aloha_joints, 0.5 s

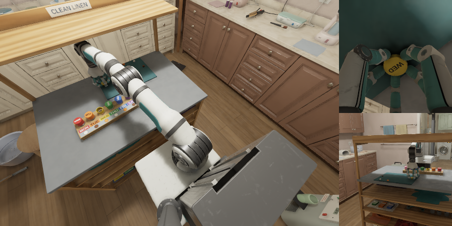R joints -11 67 33 0 78 -66, 800 151 26, 3 1 -100, 21 98 1, 38, tips 0 -28 147, 26 -9 147, 16 22 147, -16 22 147, -26 -9 147. Torso joints 585. Base. Camera 0 148 676, 43 -30 -85, -58 -82 0
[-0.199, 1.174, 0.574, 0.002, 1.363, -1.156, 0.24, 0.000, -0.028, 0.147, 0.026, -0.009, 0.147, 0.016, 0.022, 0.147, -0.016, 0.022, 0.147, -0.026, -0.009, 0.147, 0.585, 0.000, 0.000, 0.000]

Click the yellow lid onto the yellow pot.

[-0.236, 0.889, 1.044, -0.005, 1.105, -1.207, 0.13, 0.000, -0.014, 0.141, 0.008, -0.003, 0.138, 0.005, 0.006, 0.137, -0.005, 0.006, 0.138, -0.008, -0.003, 0.138, 0.585, 0.000, 0.000, 0.000]
